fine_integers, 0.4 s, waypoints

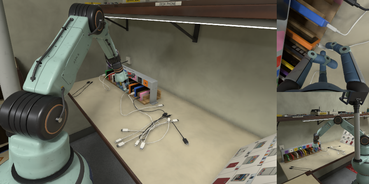R 500 367 57, 32 -2 -95, -95 0 -32, 26, tips 0 29 103, 15 8 147, -15 9 146. Base. Camera -15 -441 536, 54 70 -46, 80 -60 1
49955,36687,5684,-20557,20581,-3553,2621,0,2888,10259,1493,843,14699,-1489,877,14646,0,0,0

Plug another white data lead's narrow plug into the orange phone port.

48357,36619,4908,-17504,17519,-7234,2591,0,2958,10252,1498,857,14696,-1495,890,14643,-10,0,1
